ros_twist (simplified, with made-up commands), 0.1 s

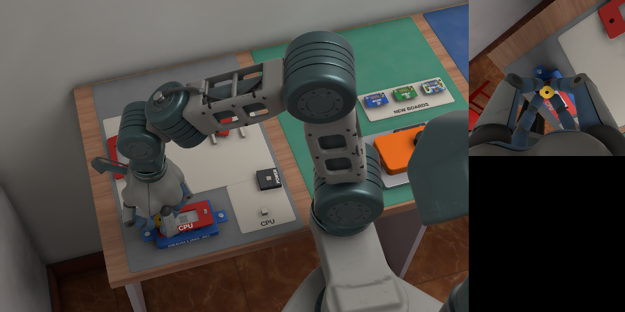R 453 56 904, 0 0 -100, -44 -90 0, 24, tips 0 -21 157, 21 0 157, 0 22 157, -22 0 158. Camera -20 461 1941, 35 -47 -81, -82 -58 -1

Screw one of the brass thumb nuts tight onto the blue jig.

twist: {linear: {x: 0.000, y: 0.000, z: 0.000}, angular: {x: 0.00, y: 0.00, z: 0.00}}
gripper: {position: 0.033}
thumb: {thumb_x: 0.000, thumb_y: -0.035, thumb_z: 0.001}
index: {index_x: 0.035, index_y: 0.000, index_z: 0.002}
middle: {middle_x: 0.000, middle_y: 0.035, middle_z: 0.002}
ring: {ring_x: -0.035, ring_y: 0.000, ring_z: 0.002}
